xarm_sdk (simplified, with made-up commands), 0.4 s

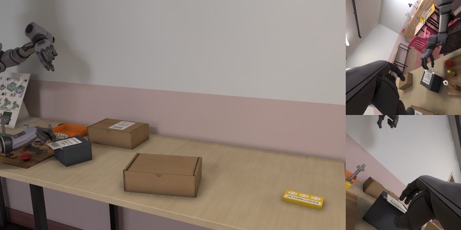R 344 -156 83, 67 39 -64, 56 32 77, 36, tips 15 22 124, 23 72 125, 5 72 125, -11 40 66, -27 38 59. L 332 127 335, 45 -18 -88, -6 97 -23, 41, tips 15 -8 118, 24 -84 120, 5 -44 74, -11 -40 66, -27 -38 59. Base. Camera 631 -1416 533, 15 95 -27, 99 -15 -1
right.set_servo_cartesian([344.3, -156.4, 83.5, 129.8, -0.1, 120.0])
right.set_gripper_position(315)
right.move_thumb(14.5, 21.7, 124.5)
right.move_index(22.7, 72.2, 125.4)
right.move_middle(5.0, 72.3, 125.2)
right.move_ring(-11.3, 40.4, 65.8)
right.move_little(-27.1, 37.9, 59.5)
left.set_servo_cartesian([332.0, 127.4, 335.3, -165.2, 25.1, -170.3])
left.set_gripper_position(360)
left.move_thumb(15.0, -8.2, 118.1)
left.move_index(24.1, -84.2, 119.6)
left.move_middle(5.0, -43.6, 73.9)
left.move_ring(-11.3, -40.2, 66.2)
left.move_little(-27.1, -38.0, 59.1)
base.move(0.0, 0.0, 0.0)

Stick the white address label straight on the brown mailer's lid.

right.set_servo_cartesian([358.9, -147.0, 81.4, 130.1, -0.1, 120.0])
right.set_gripper_position(316)
right.move_thumb(14.6, 21.9, 124.5)
right.move_index(22.6, 71.6, 125.4)
right.move_middle(5.0, 71.6, 125.1)
right.move_ring(-11.4, 40.4, 65.8)
left.set_gripper_position(358)
left.move_thumb(14.9, -8.1, 118.2)
left.move_index(23.8, -83.8, 119.6)
left.move_middle(5.0, -43.5, 73.8)
left.move_ring(-11.1, -40.3, 66.2)
left.move_little(-26.9, -38.1, 59.1)
base.move(0.1, -0.1, 0.0)
